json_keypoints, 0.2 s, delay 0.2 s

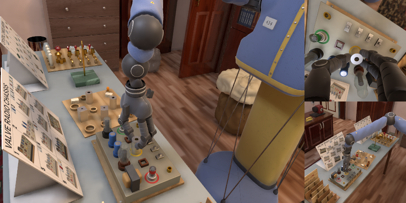R 830 87 108, -3 5 -100, -39 92 6, 20, tips 0 -21 175, 15 20 178, -15 22 178. Base. Camera 1089 616 651, -42 -72 -55, -89 46 8
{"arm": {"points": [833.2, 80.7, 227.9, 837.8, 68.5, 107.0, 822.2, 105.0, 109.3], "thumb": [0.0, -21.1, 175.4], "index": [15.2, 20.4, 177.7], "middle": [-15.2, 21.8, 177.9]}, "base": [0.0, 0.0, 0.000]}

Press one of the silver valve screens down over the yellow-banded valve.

{"arm": {"points": [833.4, 80.9, 230.3, 839.6, 65.4, 109.1, 820.9, 108.9, 111.9], "thumb": [0.0, -25.7, 175.8], "index": [15.2, 25.1, 178.0], "middle": [-15.2, 26.4, 178.2]}, "base": [-0.1, -0.1, 0.000]}
